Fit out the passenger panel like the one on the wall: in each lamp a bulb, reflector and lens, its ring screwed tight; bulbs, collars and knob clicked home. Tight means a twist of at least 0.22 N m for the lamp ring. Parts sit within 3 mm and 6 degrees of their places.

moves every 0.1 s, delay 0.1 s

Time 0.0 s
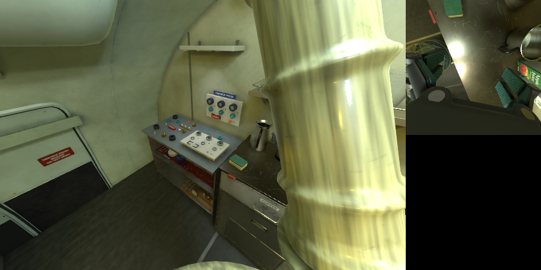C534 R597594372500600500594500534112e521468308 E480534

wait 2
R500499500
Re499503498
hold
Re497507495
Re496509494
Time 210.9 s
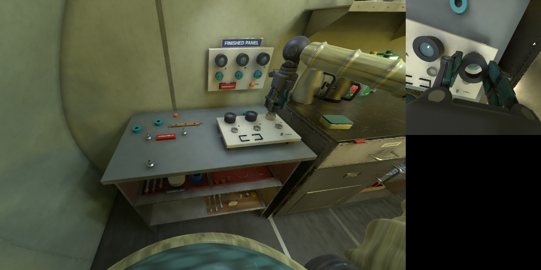C540 R589579398500600500599500516055e661540303 E492540

R500512499500484500500
R499512499500483500500
R499511499500482500500e502509501
R500510500500481500500
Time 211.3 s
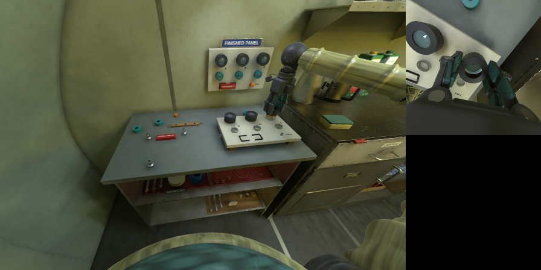C540 R589584397500600500592500539055e662541303 E492540

R500508500500481500500
R499505499500482500500
R499503499500484500500
R499503500500486500500
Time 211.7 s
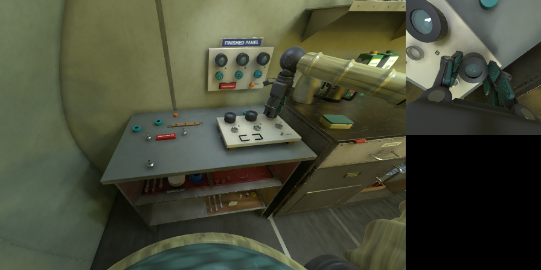C540 R589587397501600500576499565055e663544303 E492540

R499502500500492501500
hold
hold
R499501500500512500500
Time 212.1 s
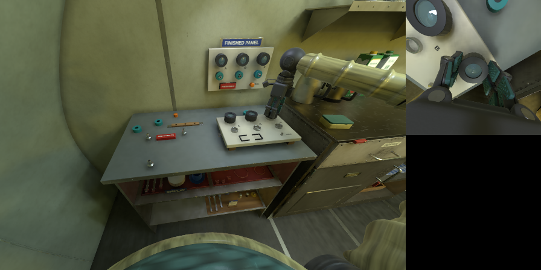C540 R589587398500600500571500570055e663544303 E492540

R499501500500526500500e500501501
R499501500500539500500
R499501500499547500500
R499501500499551500500e499496499
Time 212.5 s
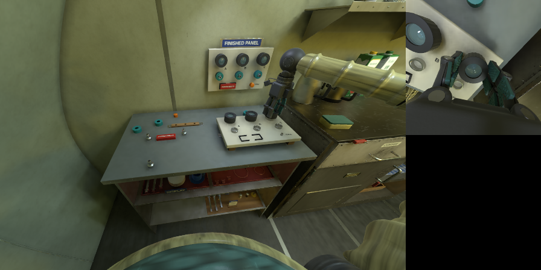C540 R589588398500600500597500526055e663543303 E492540

R499501500500553500500
R499501500500554500500e500498499
R499501500500554500500
R499501500500554500500
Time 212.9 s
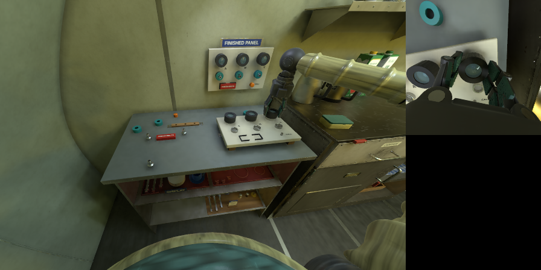C540 R589588398500600500591500459055e663542303 E492540

R499501500500554500500e499496499
R499501500500554500500
R499501500499553500500
R499501500499553500500e499495499
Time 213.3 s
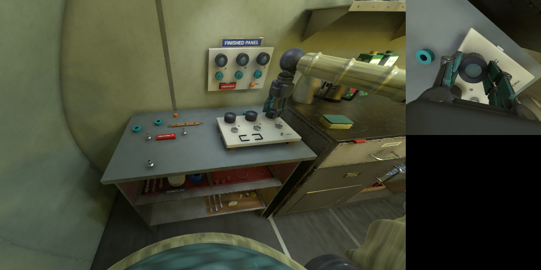C540 R589587398500600500525500403055e662539302 E492540

R499501500500553500500
R499501500499550500500e499497500
R499501500499541500500
R499501500500528500500
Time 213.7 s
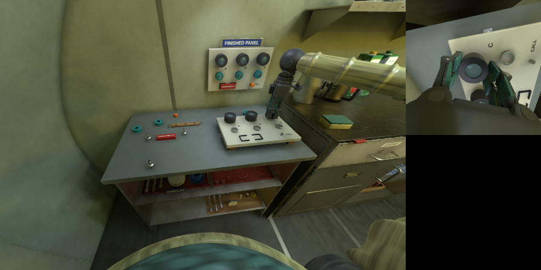C540 R589588398500600500455500411055e662537302 E492540

R499501500500514500500
hold
hold
R499501499499499500511
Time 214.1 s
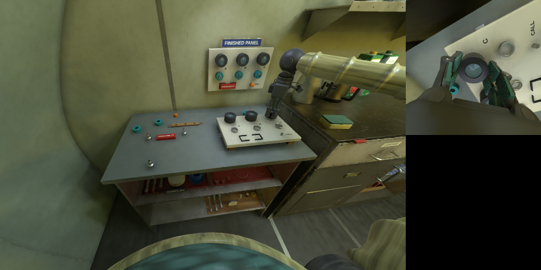C540 R589588398500600500444500417055e661536301 E492540

hold
hold
hold
hold
R500499500500491500500
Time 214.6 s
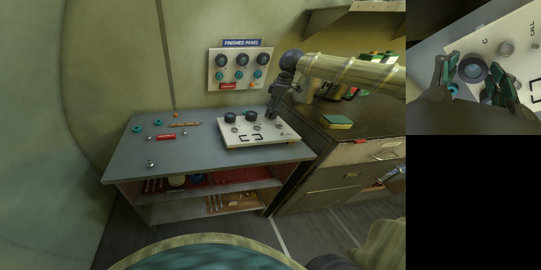C540 R589588397500600499445500417066e661536302 E492540

R500500500501479500500
R499500500501465500500e502506501
R499499500500454500500
R499499500500449500500e501507502
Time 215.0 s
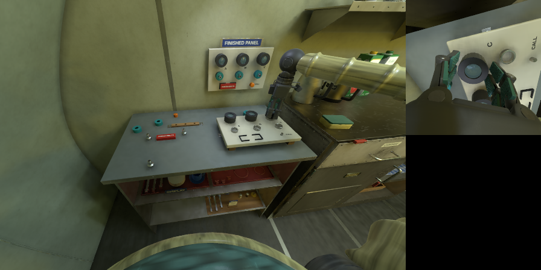C540 R589588397500600500472500404066e662538302 E492540

R499499500500448500500
R500500499500447500500
R500500500500447500500e501506502
R499500499500447500500
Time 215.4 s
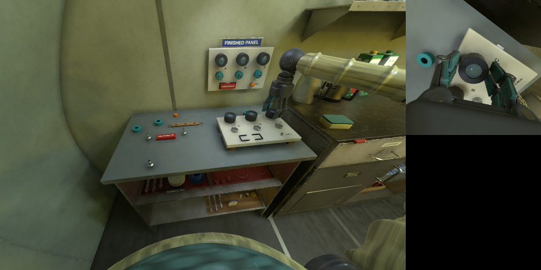C540 R589588397500600500555500417066e662540302 E492540

R500500500500448500500
R500499500500448500500e501506502
R499499500500447500500
R499500500500447500500
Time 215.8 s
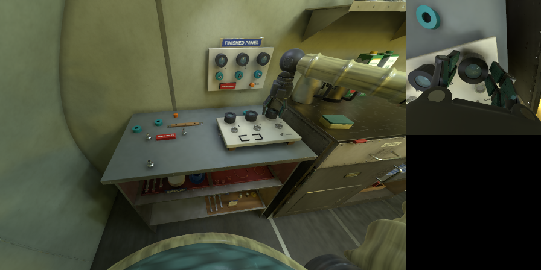C540 R589588398500600500598500480066e663543303 E492540

R499499499500448500500e501505501
R499499499500448500500
R500500500500447500500
R499500500500447500500e501505501
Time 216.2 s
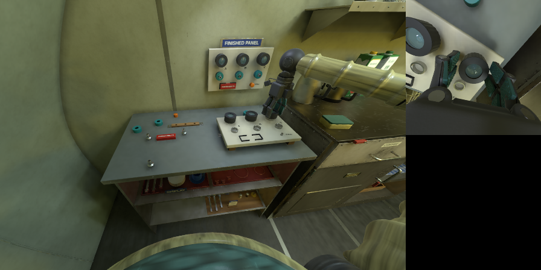C540 R589588397500600499588500547066e663544303 E492540

R499499500500447500500
R500500500500447501500
R499499500500448501500e501505501
R499499499501448500500
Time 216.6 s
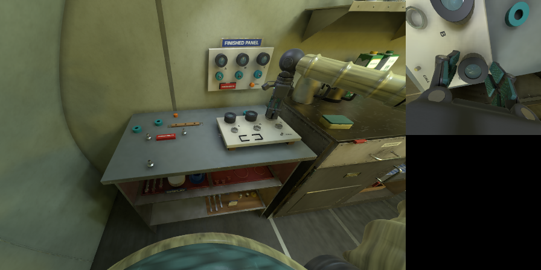C540 R589588398500600499519501598066e663546304 E492540

R500500499501447500500
R500499499500447500500e501504500
R499499500500448500500
R499501501500448500500
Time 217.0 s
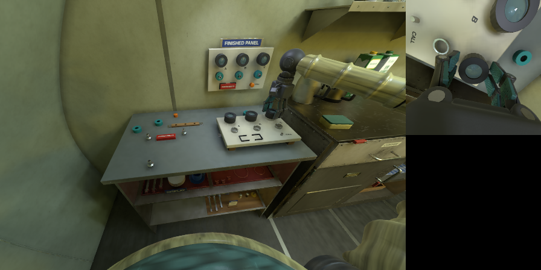C540 R589588397500600500453500588066e663547304 E492540

R499500500501447500500e501505501
R499499499501447500500
R500499499500447500500
R500499500500448500500e500504501
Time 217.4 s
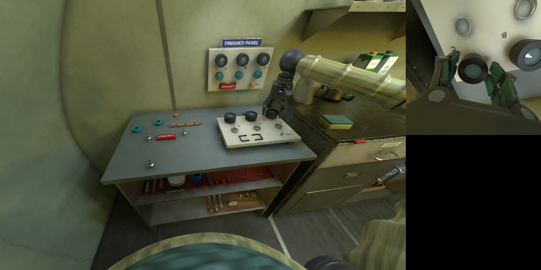C540 R589588397500600500402500519066e664549305 E492540

R499500500500453500500
R500500500500463500500
R500499500500476500500
R499499499500489500500
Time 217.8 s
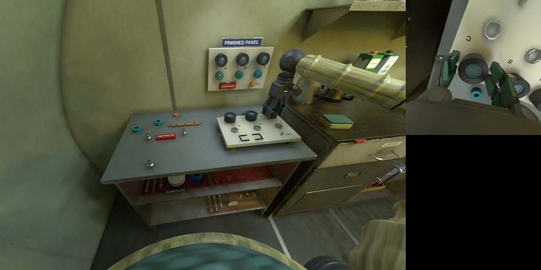C540 R589588398500600500409500458066e664550305 E492540

hold
hold
R500499500500501500485
hold
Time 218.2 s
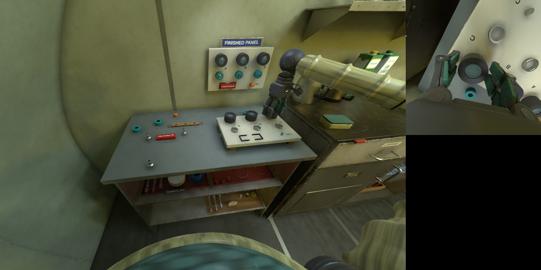C540 R589588397500600500412500453066e664549305 E492540

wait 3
R499500500500500500496
hold
hold
R499500499500511500500
R499500499500525500500e500502501
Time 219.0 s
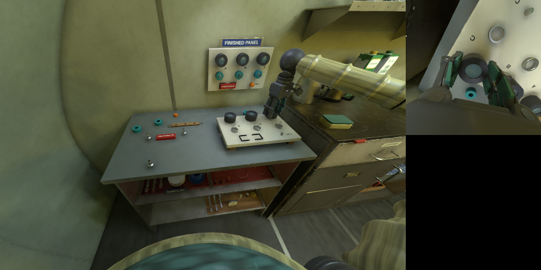C540 R589588398500600500411500454054e664549305 E492540

R499500499500538500500
R499500500500547500500
R499500500499552500500
R499500500500553500500e500498499
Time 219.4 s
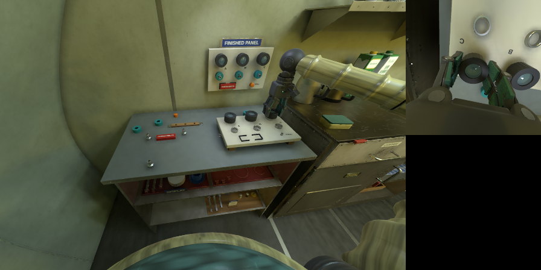C540 R589588398500600500400500504054e664549305 E492540

R499500499500552500500
R499500499499552500500
R499500500499553500500e499496500
R499500500499553500500
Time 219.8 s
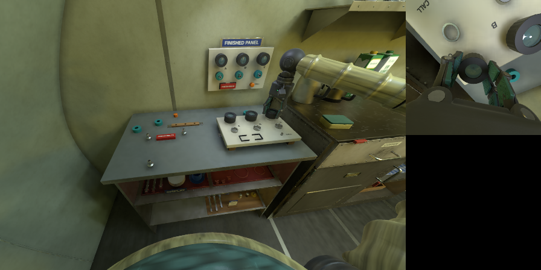C540 R589588397500600500432500573054e663547304 E492540

R499500500499552500500e499498501
R499500499499552499500
R499500499499553499500
R499500500499553500500e499497500
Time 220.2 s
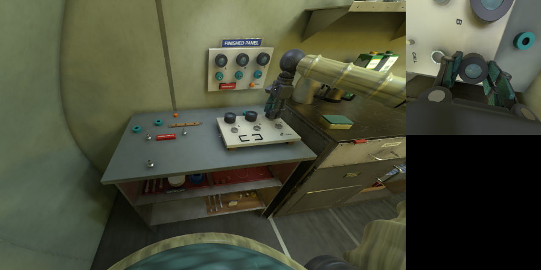C540 R589588398500600500503500600054e663546304 E492540

R499500500499552500500
R499500500499552500500
R499500500499553500500e499497500
R499500500499553500500
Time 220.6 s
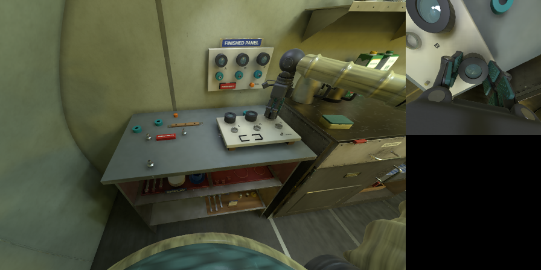C540 R589588398500600500579500561054e663544303 E492540

R499500500499553500500
R499500500500553501500e500497499
R499500500500552501500
R499500499500552500500e500498499
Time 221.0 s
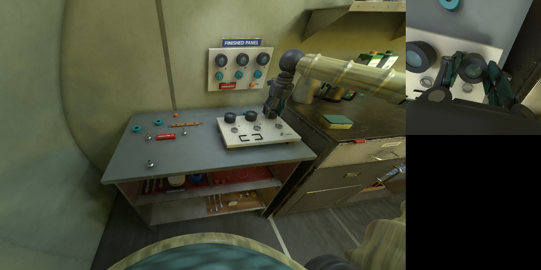C540 R589588398500600500599500487054e663542303 E492540

R499500500500553500500
R499500500500553501500
R499500500500553500500e500497498
R499500500500552500500
